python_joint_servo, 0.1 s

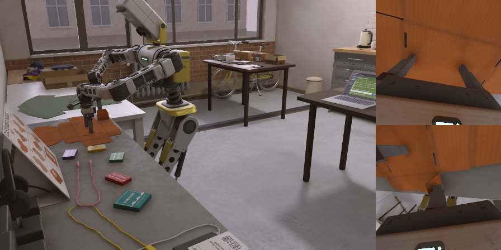R joints 77 69 -100 124 -91 54 -129, 336 -183 53, 1 41 -91, 0 -91 -41, 0. L joints 70 7 -88 78 70 -85 71, 438 -25 15, 1 0 -100, -1 -100 0, 109. Torso joints 402. Base. Camera 713 1693 563, -43 -85 -31, -89 46 -2
right.servo_j([1.351, 1.197, -1.750, 2.157, -1.587, 0.950, -2.253])
right.gripper.move(0.000)
left.servo_j([1.214, 0.128, -1.534, 1.366, 1.222, -1.489, 1.239])
left.gripper.move(0.109)
torso.move(0.402)
base.move(0.000, 0.000, 0.000)

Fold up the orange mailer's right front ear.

right.servo_j([1.314, 1.105, -1.756, 2.147, -1.665, 0.909, -2.150])
left.servo_j([1.196, 0.125, -1.546, 1.347, 1.212, -1.468, 1.234])
left.gripper.move(0.110)
torso.move(0.401)
base.move(0.000, 0.000, -0.001)
